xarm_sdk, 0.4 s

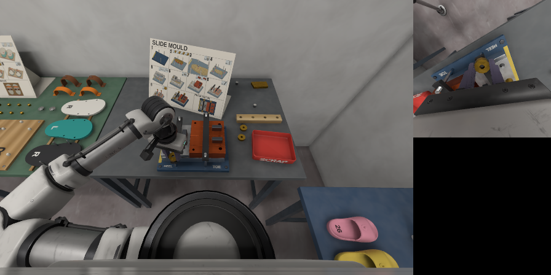R 538 122 83, 0 0 -100, 28 96 0, 31. Base. Head 0 54. Camera 243 0 608, 58 0 -81, 0 -100 0
arm.set_servo_cartesian([537.7, 122.4, 82.6, -180.0, -0.3, 163.6])
arm.set_gripper_position(238)
base.move(0.0, 0.0, 0.0)
head.move(0.1, 54.4)

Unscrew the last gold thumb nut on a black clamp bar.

arm.set_servo_cartesian([537.7, 122.7, 83.7, -180.3, 0.4, 217.3])
arm.set_gripper_position(0)
base.move(-0.1, 0.2, 0.0)
head.move(-0.1, 54.3)
